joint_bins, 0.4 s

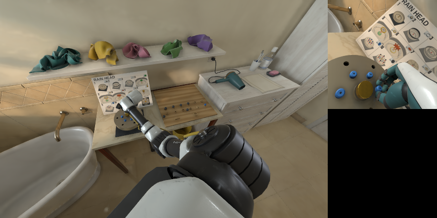R joints 28 6 78 2 -69 6, 597 -291 938, 0 0 -100, 99 -12 0, 8, tips 16 36 124, 25 62 126, 5 56 125, -10 43 56, -22 42 51. Torso joints 458. Base. Head -47 48. Camera 46 -62 1558, 46 -49 -75, -73 -68 0

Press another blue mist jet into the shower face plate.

130 128 131 127 130 128 72 127 120 128 127 132 127 129 137 128 128 127 132 128 127 131 128 128 128 128 128 128
